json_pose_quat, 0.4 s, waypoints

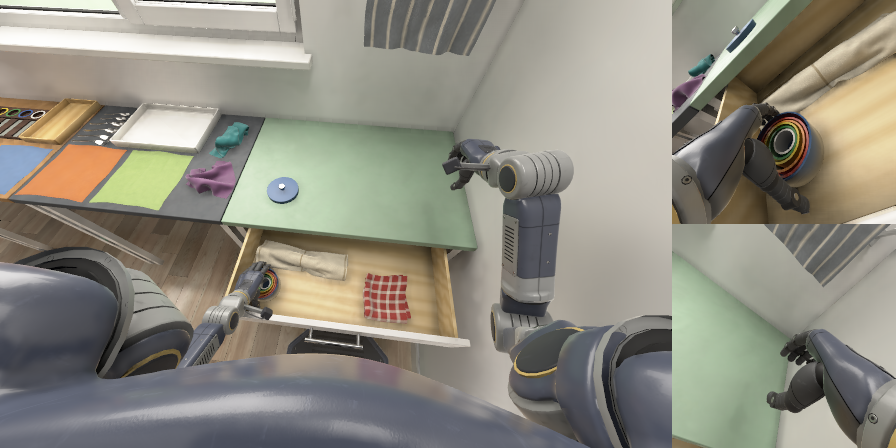R 526 -242 1068, 26 0 -97, 97 0 26, 60, tips 15 9 124, 21 84 125, 4 84 125, -12 84 122, -27 87 109. L 272 291 686, 12 0 -99, -99 0 -12, 96, tips 15 25 115, 21 -119 116, 4 -119 118, -13 -119 114, -28 -113 96. Base. Head 7 60. Camera 98 8 1495, 49 6 -87, 12 -99 0
{"right": {"position": [0.526, -0.242, 1.068], "rotation": [0.092, 0.701, 0.701, 0.092], "gripper": 0.060, "thumb": [0.015, 0.009, 0.124], "index": [0.021, 0.084, 0.125], "middle": [0.004, 0.084, 0.125], "ring": [-0.012, 0.084, 0.122], "little": [-0.027, 0.087, 0.109]}, "left": {"position": [0.272, 0.291, 0.686], "rotation": [0.042, -0.707, 0.705, -0.044], "gripper": 0.096, "thumb": [0.015, 0.025, 0.115], "index": [0.021, -0.119, 0.116], "middle": [0.004, -0.119, 0.118], "ring": [-0.013, -0.119, 0.114], "little": [-0.028, -0.113, 0.096]}, "base": [0.000, 0.000, 0.000], "head": [0.119, 1.049]}

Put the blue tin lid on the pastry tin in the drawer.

{"right": {"index": [0.021, 0.085, 0.125], "middle": [0.004, 0.085, 0.125], "ring": [-0.012, 0.085, 0.122]}, "left": {"position": [0.298, 0.284, 0.815], "thumb": [0.015, 0.024, 0.115], "index": [0.021, -0.118, 0.116], "ring": [-0.013, -0.119, 0.113], "little": [-0.028, -0.117, 0.092]}}
